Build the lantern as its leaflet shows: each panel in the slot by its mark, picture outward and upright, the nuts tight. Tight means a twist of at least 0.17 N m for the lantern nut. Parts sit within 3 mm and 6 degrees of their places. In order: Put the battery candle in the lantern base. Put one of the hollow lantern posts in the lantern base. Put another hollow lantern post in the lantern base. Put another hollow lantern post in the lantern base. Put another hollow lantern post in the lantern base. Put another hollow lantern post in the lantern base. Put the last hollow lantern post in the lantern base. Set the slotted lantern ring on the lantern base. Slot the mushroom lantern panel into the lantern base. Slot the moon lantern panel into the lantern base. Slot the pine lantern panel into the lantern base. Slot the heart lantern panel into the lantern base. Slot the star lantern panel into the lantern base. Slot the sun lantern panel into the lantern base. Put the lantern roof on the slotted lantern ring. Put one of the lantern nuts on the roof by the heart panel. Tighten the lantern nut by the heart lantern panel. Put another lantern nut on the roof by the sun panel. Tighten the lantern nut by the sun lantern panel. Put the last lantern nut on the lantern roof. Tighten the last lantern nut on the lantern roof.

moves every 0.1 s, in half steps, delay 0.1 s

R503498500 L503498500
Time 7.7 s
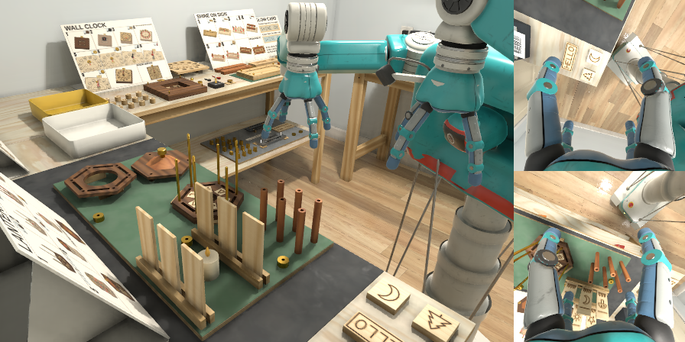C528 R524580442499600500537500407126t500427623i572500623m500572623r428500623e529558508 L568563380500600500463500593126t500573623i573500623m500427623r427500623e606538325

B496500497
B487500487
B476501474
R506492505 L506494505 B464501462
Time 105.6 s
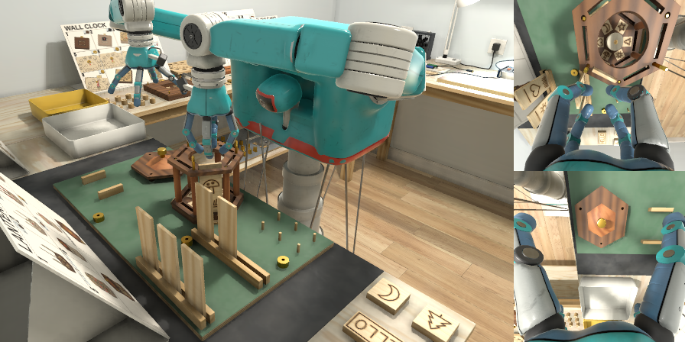C528 R432581495500600500400500500126t500406608i594500609m500592611r406500609e406542561 L482584421500600499485501599030t500522623i522500623m500478623r478500623e547531387

L523496439500394500500
L524496437498394501500
L524496437498394501500
L523496439500396500500e537488493
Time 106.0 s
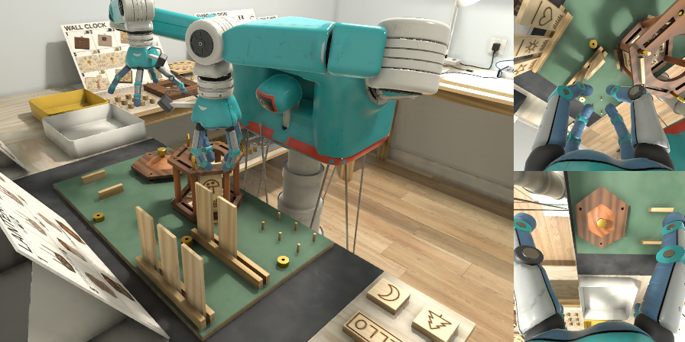C528 R432581495500600500400500500126t500406608i594500609m500592611r406500609e406542561 L486584407500600500419500558030t500522623i522500623m500478623r478500623e556530384

L518496450500412500500
L513494464500434500500
L508496480500462500500
hold
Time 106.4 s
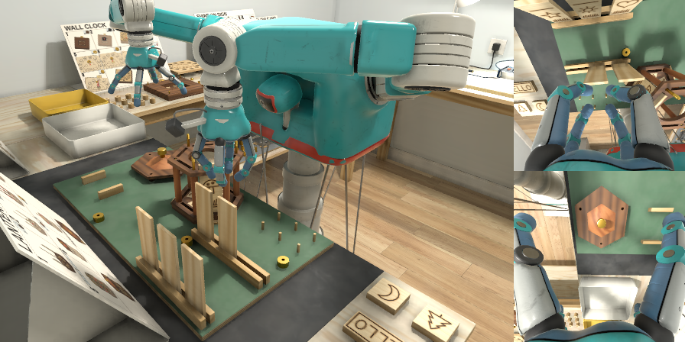C528 R432581495500600500400500500126t500406608i594500609m500592611r406500609e406542561 L490584397500600501400500503030t500522623i522500623m500478623r478500623e561528383

hold
L501496502
L503500500
L503516500
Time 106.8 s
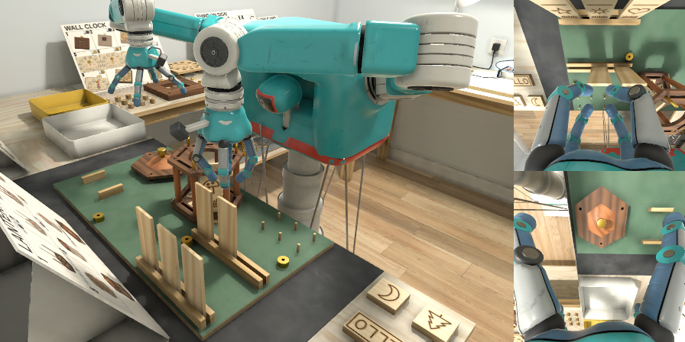C528 R432581495500600500400500500126t500406608i594500609m500592611r406500609e406542561 L490584397500600500400500501030t500522623i522500623m500478623r478500623e561528383

L501532502
L502540503
L501540502
L501536502
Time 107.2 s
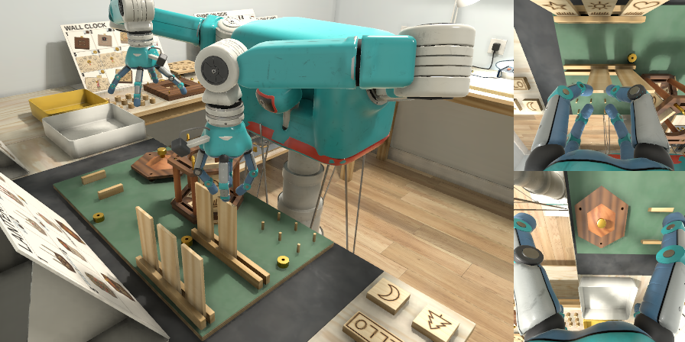C528 R432581495500600500400500500126t500406608i594500609m500592611r406500609e406542561 L490593397500600500400500501030t500522623i522500623m500478623r478500623e561532382

L501528502
L503514500
hold
L501496502
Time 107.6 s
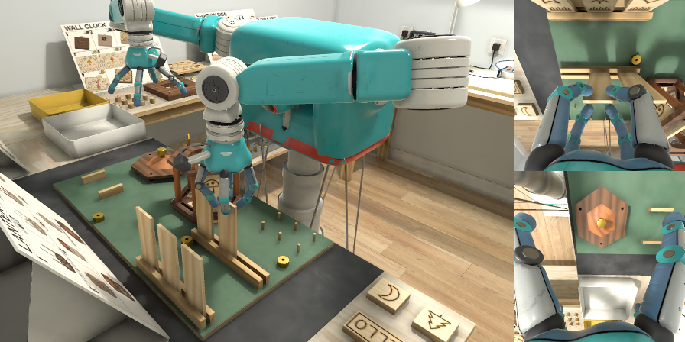C528 R432581495500600500400500500126t500406608i594500609m500592611r406500609e406542561 L490597397500600500400500501030t500522623i522500623m500478623r478500623e560534381

hold
Lt500497500i497500500m500504500r503500500
Lt500489500i489500500m500512500r511500500
Lt500489500i489500500
Lt500496499i494500498m500506498r505500498
Lt500486492i479500488m500522487r521500488
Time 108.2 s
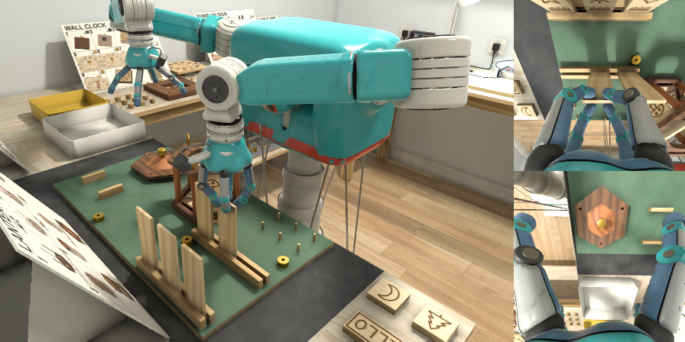C528 R432581495500600500400500500126t500406608i594500609m500592611r406500609e406542561 L490597397500600500400500501012t500512623i513500623m500487623r487500623e560534381

Lt500478484i469500476m500531475r531500476
Lt500473479i464500468m500535467r535500469
Lt500474479i464500466m500536466r535500468
Li464500465m500536465
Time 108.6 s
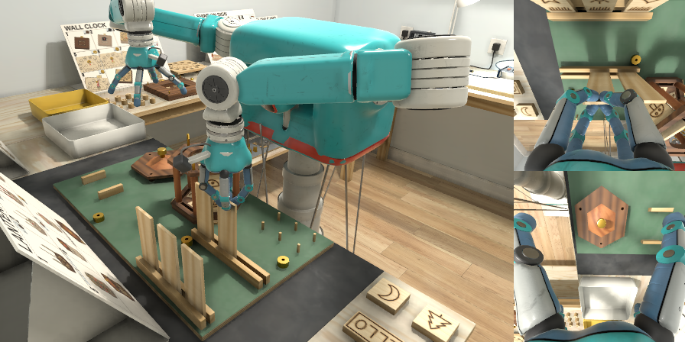C528 R432581495500600500400500500126t500406608i594500609m500592611r406500609e406542561 L490597397500600501400500501005t500509621i510500621m500491621r490500621e560534381

hold
L501492502t500475480i464500466m500535466r534500468
L501476502
L500452500498494501500t500476481i465500467m500535467r534500470
L500420500498472501500
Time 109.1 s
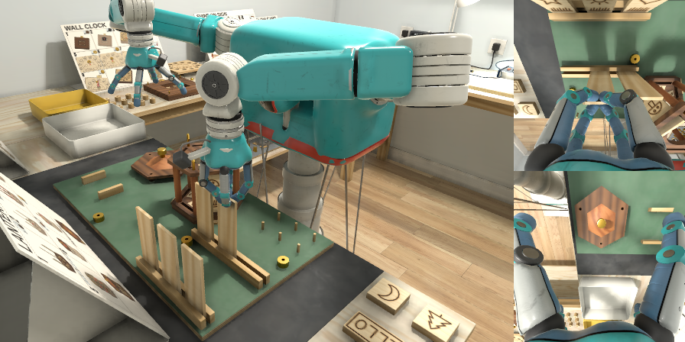C528 R432581495500600500400500500126t500406608i594500609m500592611r406500609e406542561 L490592397500600500400500500005t500509621i510500621m500490621r491500621e561532382

L501396502498448501500e504446517
L501378504500430500500e502436523
L496372512500418500500t500477482i466500469m500534469r533500471e494434529
L481388538500408500500
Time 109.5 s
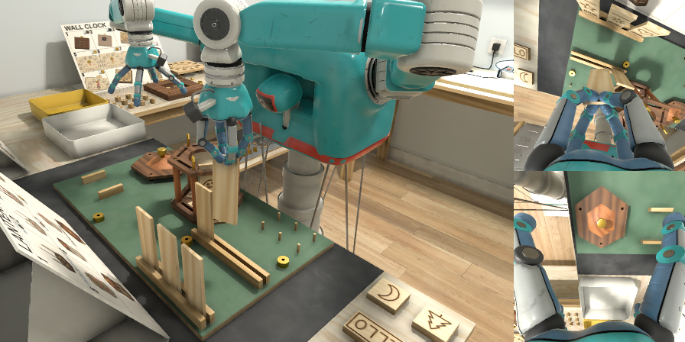C528 R432581495500600500400500500126t500406608i594500609m500592611r406500609e406541561 L489568398500600500412500453005t500509621i510500621m500491621r491500621e561519386

L463410568500404500500
L448444596500406500500
L440470612500412500500i466500470r532500472
L437482616500416500500
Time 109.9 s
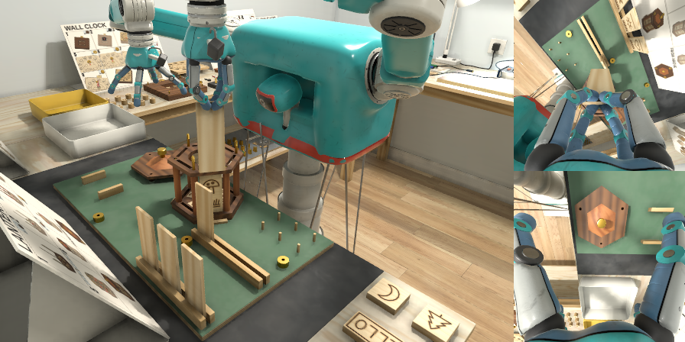C528 R432581495500600500400500500126t500406608i594500609m500592611r406500609e406541561 L479555417500600500462500408005t500509621i510500621m500491621r491500621e549509397

L437482616501416502500e430460577
L437482618500414503500e431464586
L441486613500416503500e434474586
L455504586501428502500e452486566
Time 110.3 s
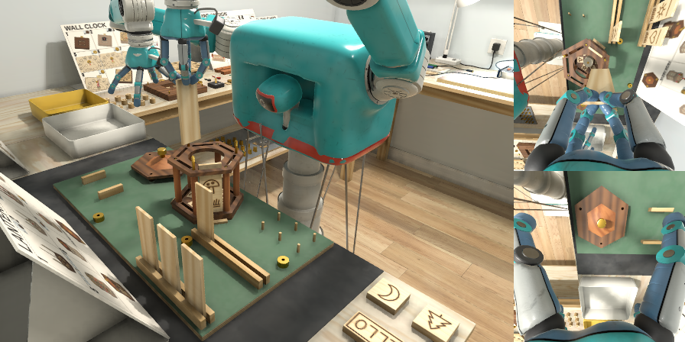C528 R432581495500600500400500500126t500406608i594500609m500592611r406500609e406542561 L466553442499600500523500403005t500509621i510500621m500490621r491500621e534502415

L473520551501442502500t500478483m501533470
L489516523501466502500
L497504507
hold
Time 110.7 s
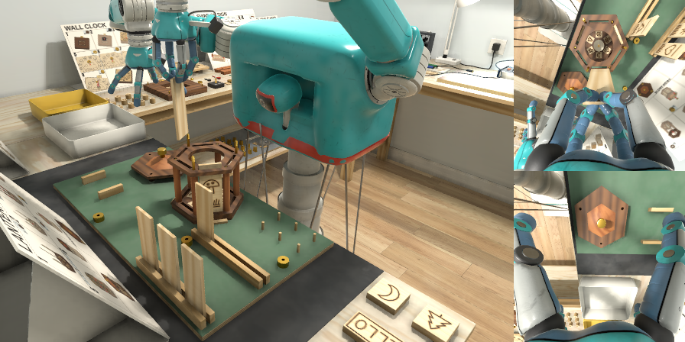C528 R432581495500600500400500500126t500406608i594500609m500592611r406500609e406542561 L462556448499600500549500413005t500509621i510500621m500490621r491500621e530501420

hold
L497496502
L491496504
hold
hold
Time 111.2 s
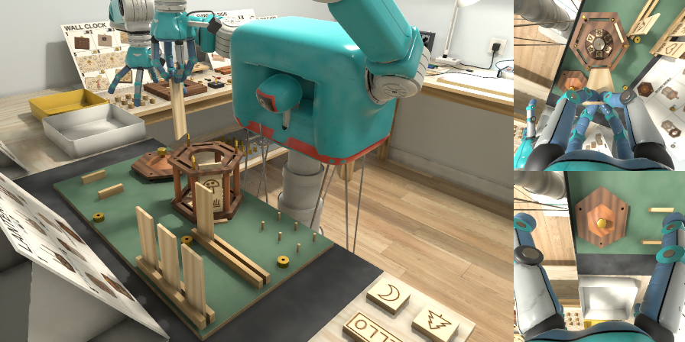C528 R432581495500600500400500500126t500406608i594500609m500592611r406500609e406542561 L460556449499600500548501413005t500509621i510500621m500490621r491500621e528502421

hold
L502518503500502500500
L502540503
L503542500500502500500m501533469
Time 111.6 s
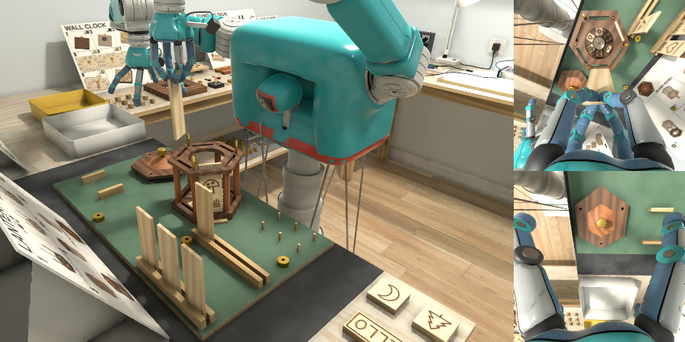C528 R432581495500600500400500500126t500406608i594500609m500592611r406500609e406542561 L460559449499600500548501412005t500509621i510500621m500490621r491500621e528503420

L503532500i466500469m501534469
L502522503m501534469
L501514502m501534469
Lm501534469
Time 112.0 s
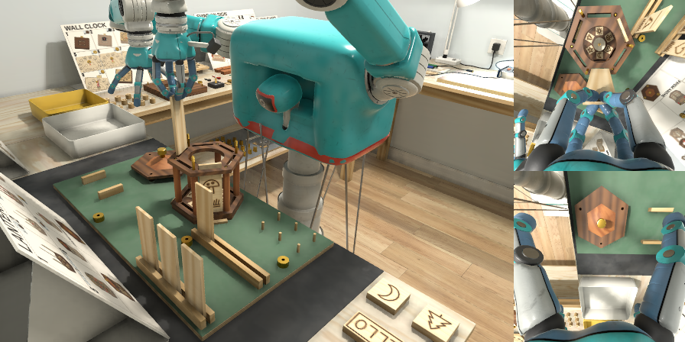C528 R432581495500600500400500500126t500406608i594500609m500592611r406500609e406542561 L461566449499600500547501412005t500509621i510500621m500490621r491500621e527505419

Lm501534469
Lm501534469
Lm501534469
Lm501534469
L501498502m502534469
L503504500m502534469
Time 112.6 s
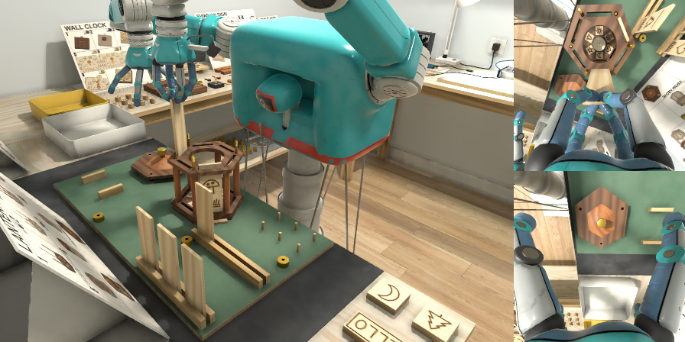C528 R432581495500600500400500500126t500406608i594500609m500592611r406500609e406542561 L461567449499600500547501412005t500509621i510500621m500490621r491500621e527505419

L504518499501500502500m502534469
L506530498502500503500m502534469
L506544498503500505500t501478484m502534470
L506554498503500505500t501478484m502534470
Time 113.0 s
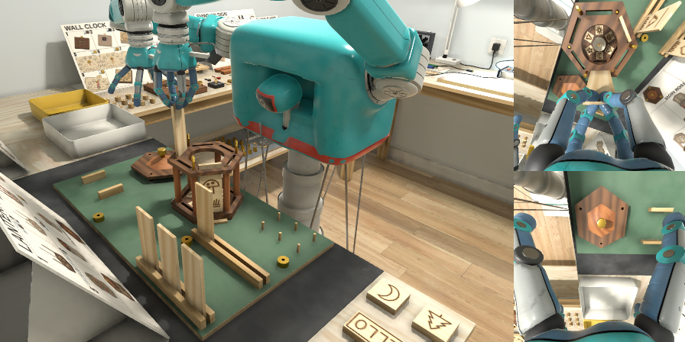C528 R432581495500600500400500500126t500406608i594500609m500592611r406500609e406542561 L461572449497600501547503412005t500509621i510500621m500490621r491500621e527507416

L504558499t501478484m502534470
L503556500t501478484m502534470
L501552502t501478484m502533470r531500473
L501544502t501478484m502533470
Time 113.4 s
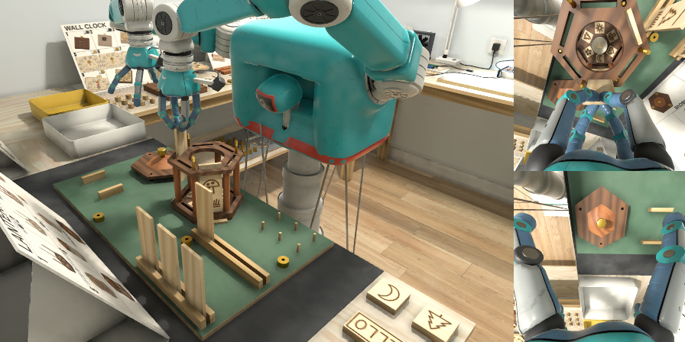C528 R432581495500600500400500500126t500406608i594500609m500592611r406500609e406542561 L462585448496600503547504412005t500509621i510500621m500491622r491500621e525512414

L501528502t501479484m502533470
L501514502t501479484i467500470m502533470
Lt501479484m502533470
Lm502533470
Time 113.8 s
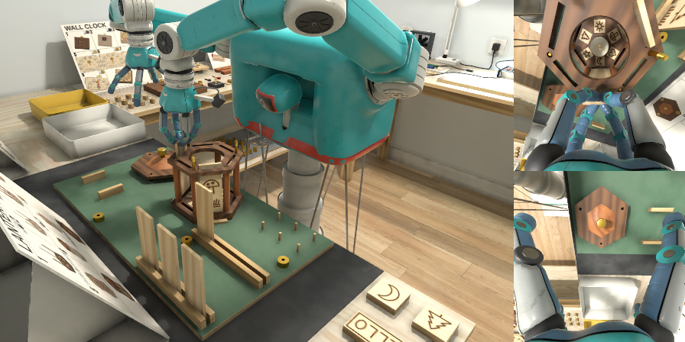C528 R432581495500600500400500500126t500406608i594500609m500592611r406500609e406542561 L462592448496600503547504412005t500509621i510500621m500490622r491500621e524514413

Lt501479484m502533469
Lt501479484m502533469
Lt501479484i466500469m502533469
Lt501479484m502533469
L503500500t501479484m502533469
L501504502t501479484m502533469
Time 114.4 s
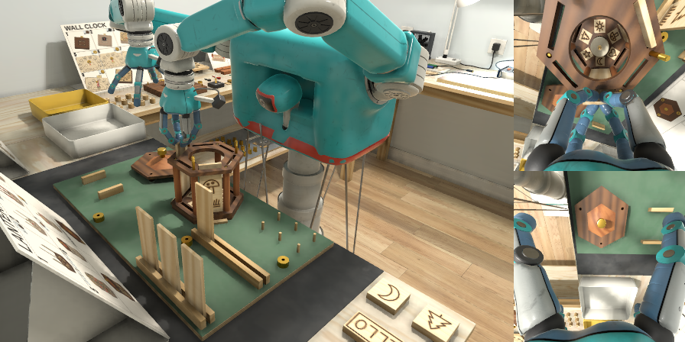C528 R432581495500600500400500500126t500406608i594500609m500592611r406500609e406542561 L462592448495600503547504412005t500509621i510500621m500490622r491500621e524514413

L501510502t501479484m502533469
L501512502t501479484m502533469
L501508502t501479484m502533469
L501502502t501479484m502533469
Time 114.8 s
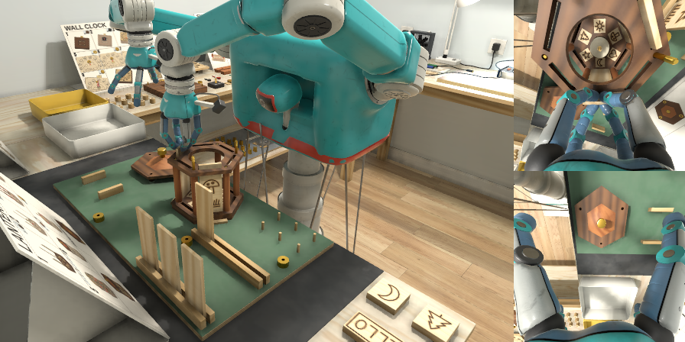C528 R432581495500600500400500500126t500406608i594500609m500592611r406500609e406542561 L462595449496600503547504412005t500509621i510500621m500490622r491500621e523515413

Lt501479484m502533469
Lt501479484m502534469
Lt501479485m502534469
Lt500489493i480500487m502520487r518500489
Lt500500499i499500500m500501500r501500500
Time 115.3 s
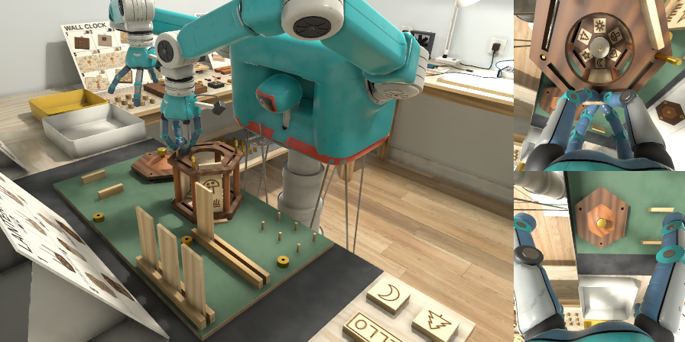C528 R432581495500600500400500500126t500406608i594500609m500592611r406500609e406542561 L462595449496600503547504412005t500509621i510500621m500490622r491500621e523515413

Lt500501500i502500500m500499500r499500500
Lt500502500i503500500m500497500r497500500
Lt500503499i503500499m500497499r497500499
Lt500507500i507500500m500492500r493500500
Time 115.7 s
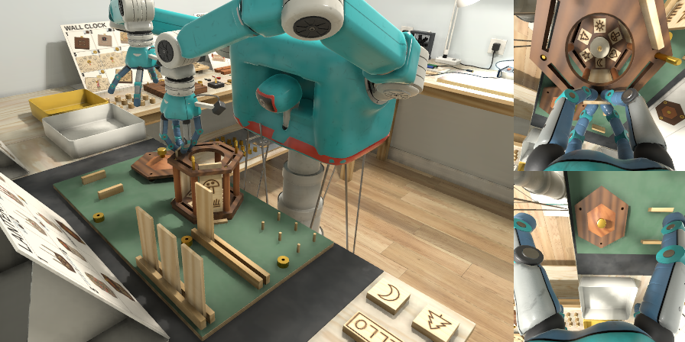C528 R432581495500600500400500500126t500406608i594500609m500592611r406500609e406542561 L462595449496600503547504412012t500513621i513500622m500487622r487500622e523515413

Lt500509501i509500501m500490501r491500501
Lt500507502m500492501
Li504500501m500496501
Lr498500501
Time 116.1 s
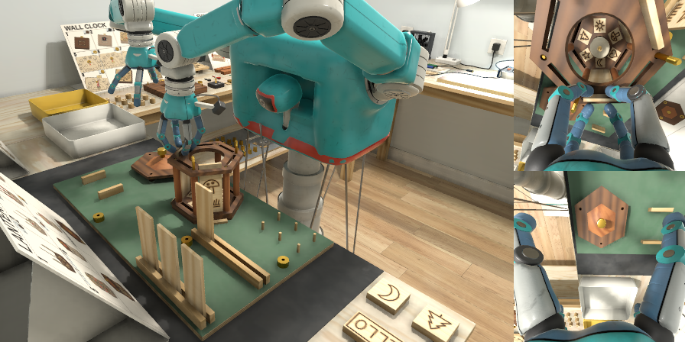C528 R432581495500600500400500500126t500406608i594500609m500592611r406500609e406542561 L462595449496600503547504412030t500522623i521500623m500478623r479500623e523515413

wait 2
L503490500
L503480500
L503462498500506500500
L504442492500516500500
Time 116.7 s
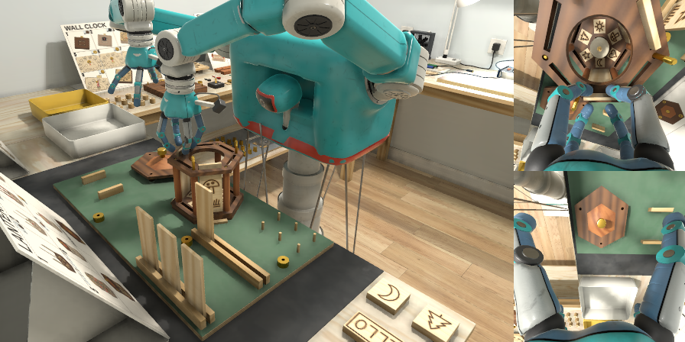C528 R432581495500600500400500500126t500406608i594500609m500592611r406500609e406542561 L462592448496600503547504412030t500522623i521500623m500478623r478500623e524514413

L511446475497540500500
L520470456496570501500
L527490441497588500500
L528496439496594498500
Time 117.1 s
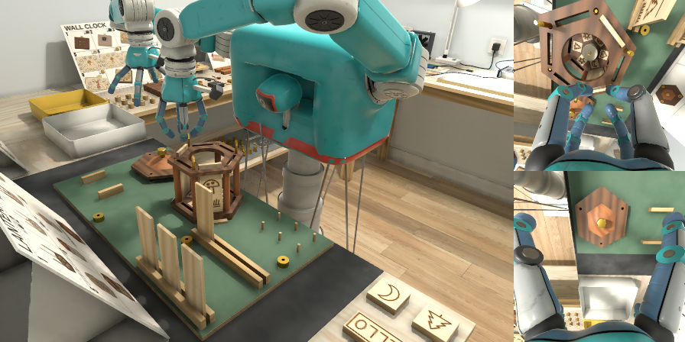C528 R432581495500600500400500500126t500406608i594500609m500592611r406500609e406542561 L465584441496600502510503401030t500522623i521500623m500478623r478500623e531514406

L528498439494596499500
L528498439496596501500
L528496439497596500500
L528496439497596500500
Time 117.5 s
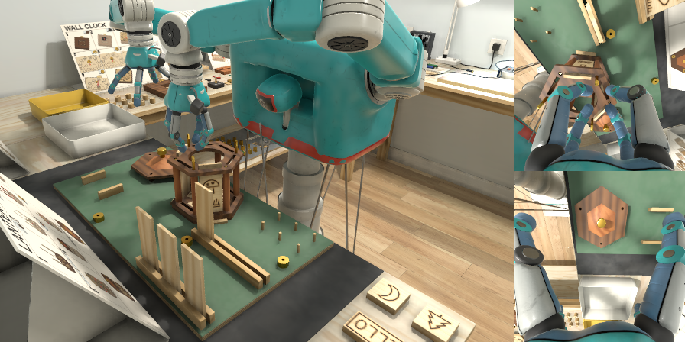C528 R432581495500600500400500500126t500406608i594500609m500592611r406500609e406542561 L470584428498600502443500418030t500522623i521500623m500478623r478500623e538520396

L526496440497596500500
L528496439496596498500e535516473
L525496445498586497500
L520496459499570498500
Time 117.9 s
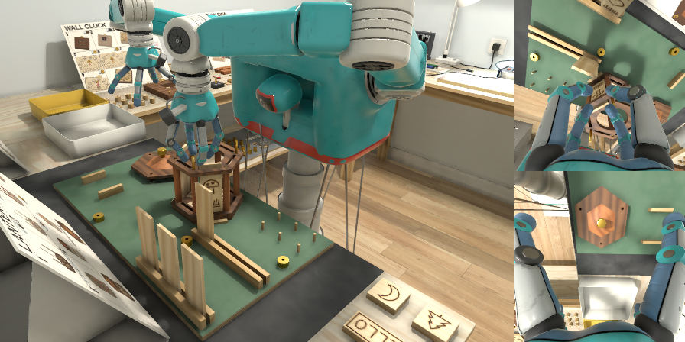C528 R432581495500600500400500500126t500406608i594500609m500592611r406500609e406542561 L476584414499600500403499474030t500522623i521500623m500478623r478500623e545524390

L513496474500546500500
L506496488500520500500
hold
hold
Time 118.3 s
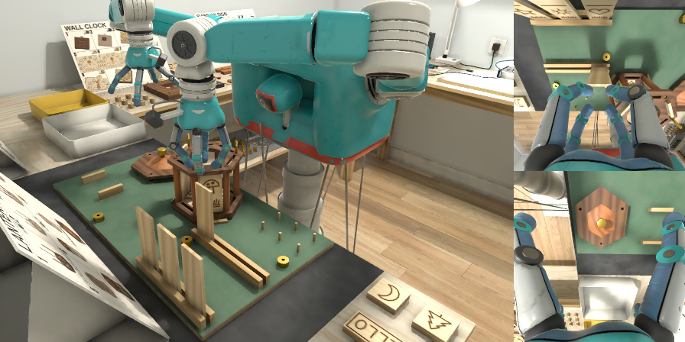C528 R432581495500600500400500500126t500406608i594500609m500592611r406500609e406542561 L478584409500600501400500502030t500522623i521500623m500478623r478500623e548526388

hold
L502526503
L503552505
L502558503
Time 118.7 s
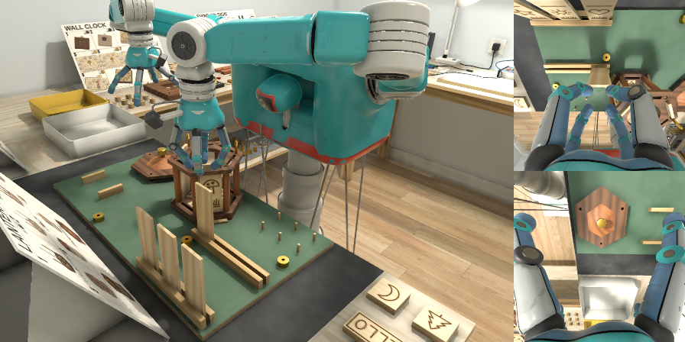C528 R432581495500600500400500500126t500406608i594500609m500592611r406500609e406542561 L478588409500600500400500502030t500522623i521500623m500478623r478500623e547528388

L501546502
L502526503
hold
hold
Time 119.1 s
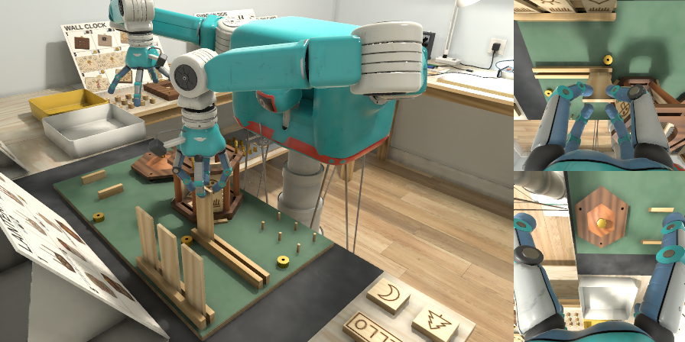C528 R432581495500600500400500500126t500406608i594500609m500592611r406500609e406542561 L478597410500600500400500502030t500522623i521500623m500478623r478500623e546532387

L501496502
Lt500496500i497500500m500504500r504500500
Lt500489500i489500500m500512500r512500500
Lt500489500i489500500
Lt500496498i493500497m500508496r508500496
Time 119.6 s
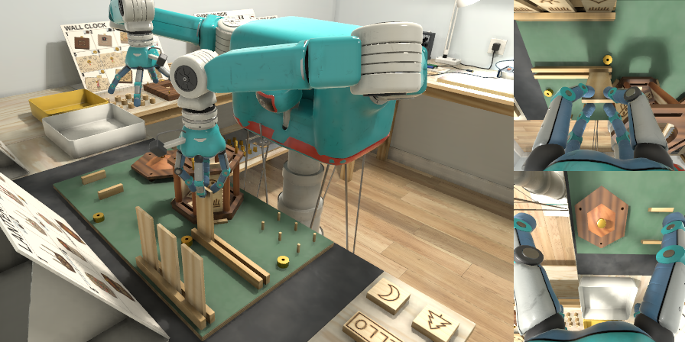C528 R432581495500600500400500500126t500406608i594500609m500592611r406500609e406542561 L478597410500600500400500502013t500513623i514500623m500486624r486500624e546532387

Lt500485492i478500487m500523486r523500486
Lt500480486i472500479m500528479r529500478
Lt500475481i467500472m500533472r533500472
Lt500474479i464500468m500535468r535500468
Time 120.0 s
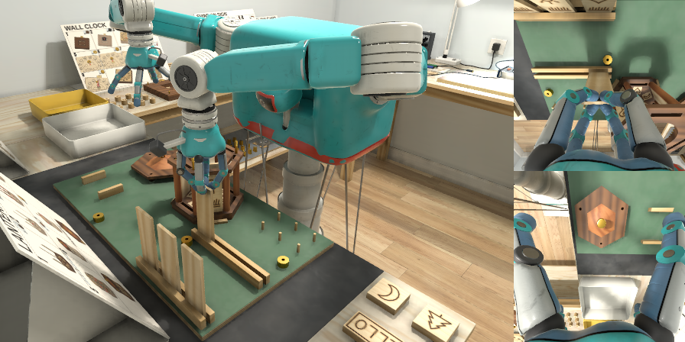C528 R432581495500600500400500500126t500406608i594500609m500592611r406500609e406542561 L478597410500600501400500502006t500510621i510500621m500491621r491500621e546532387

hold
Lt500475480i465500467
L500494500i465500468r534500469
L500476500t500476481i466500469m500534469r534500470
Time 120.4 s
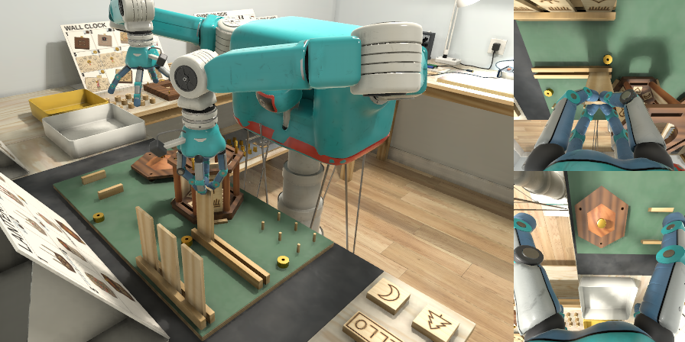C528 R432581495500600500400500500126t500406608i594500609m500592611r406500609e406542561 L478597410500600501400500502005t500509621i510500621m500491621r491500621e546532387

L501452502
L501422502t500476482i466500470m500533471r533500471
L502398503
L504382512t500477482i467500470r532500472e508442521
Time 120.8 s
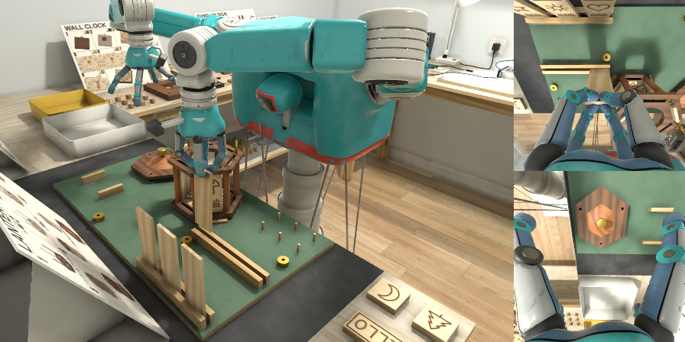C528 R432581495500600500400500500126t500406608i594500609m500592611r406500609e406542561 L478582410500600500400500502005t500509621i510500621m500491622r491500621e548525389

L506378525t500477483i467500471m500532472
L511396561t500478483r531501473
L516422594500500497500
L520442614
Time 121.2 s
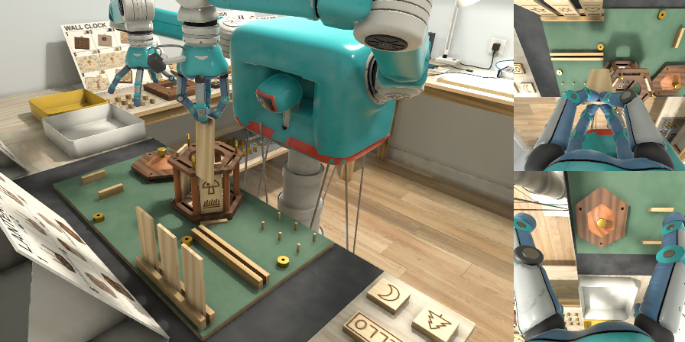C528 R432581495500600500400500500126t500406608i594500609m500592611r406500609e406541561 L480561422500600500400500502005t500509621i510500621m500491622r491500621e547514395

L521452623502500499500
L522458624502500499500
L520464618e474460550
L515494590502500499500e478474538
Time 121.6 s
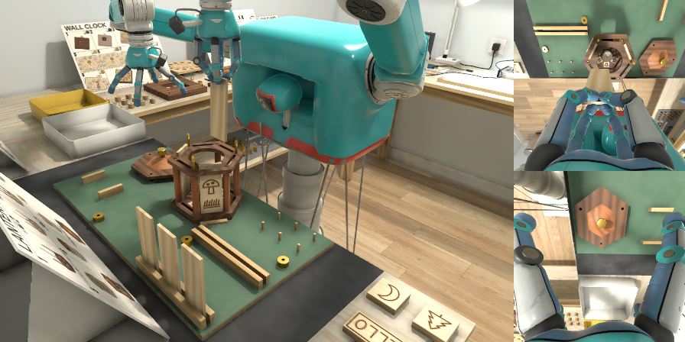C528 R432581495500600500400500500126t500406608i594500609m500592611r406500609e406542561 L485552448501600501400501502005t500509621i510500621m500491622r491500621e542505404

L511522553
L505522521502500499500
hold
hold
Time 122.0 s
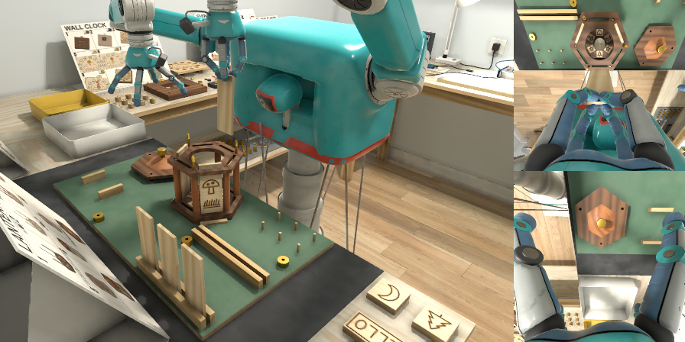C528 R432581495500600500400500500126t500406608i594500609m500592611r406500609e406542561 L486556454502600501400502502005t500509621i510500621m500491622r491500621e540504406

hold
hold
hold
hold
hold
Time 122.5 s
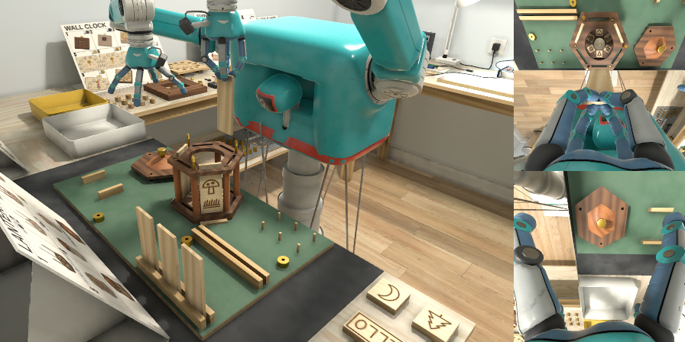C528 R432581495500600500400500500126t500406608i594500609m500592611r406500609e406542561 L486556454502600501400502502005t500509621i510500621m500491622r491500621e540504406

hold
L503518500500502500500t500478484i467501471m501532472r531501474
L506540501
L506542501500502500500
L503532500500502500500
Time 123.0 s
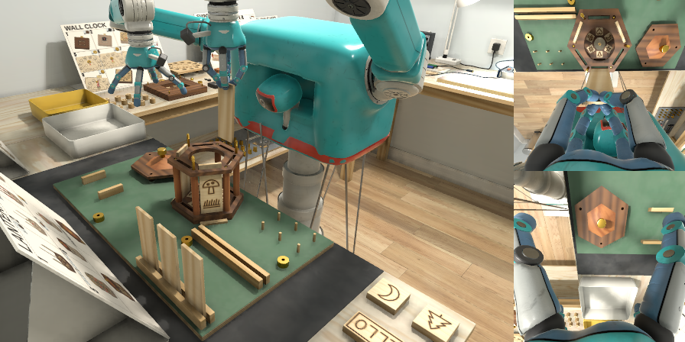C528 R432581495500600500400500500126t500406608i594500609m500592611r406500609e406542561 L486563454502600502400502503005t500509621i510500621m500491622r491500621e539507405

L501522502
L501514502i467501471m501532473r531501475
hold
hold
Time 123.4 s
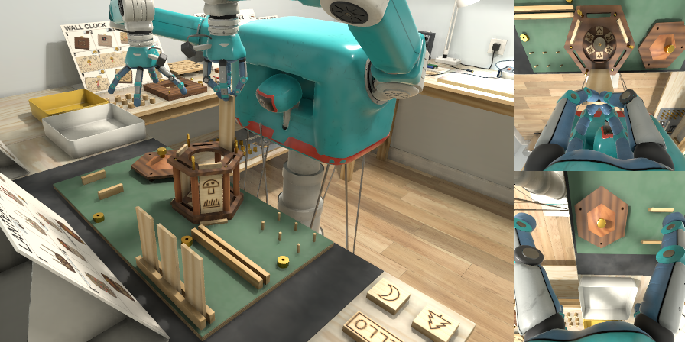C528 R432581495500600500400500500126t500406608i594500609m500592611r406500609e406541561 L486567454502600502400502504005t500509621i510500621m500491622r491500621e538509404

Li467501471m501532473r530501475
Li468501471m501531473r530501475
L501498502i468501471m501531473r530501475
L501500502t500479485i468501472m501531474r530501476
L501504502i468501472m501531474r530501476
L500516500499500498500i468501472m501531474r530501476
